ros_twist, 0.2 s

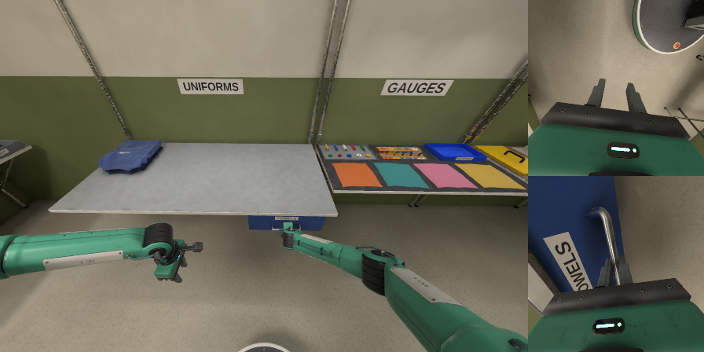R 712 -124 680, 70 -2 -71, -71 0 -70, 12. L 394 292 909, -1 0 -100, -100 2 1, 40. Base. Head 0 40. Camera 138 2 1561, 77 0 -64, 0 -100 0

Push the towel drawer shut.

right_twist: {linear: {x: 0.016, y: 0.004, z: 0.000}, angular: {x: 0.00, y: 0.00, z: 0.00}}
right_gripper: {position: 0.000}
left_twist: {linear: {x: 0.000, y: 0.000, z: 0.000}, angular: {x: 0.00, y: 0.00, z: 0.00}}
left_gripper: {position: 0.040}
cmd_vel: {linear: {x: 0.000, y: 0.000}, angular: {z: 0.00}}
head: {pan: 0.00, tilt: 0.00}
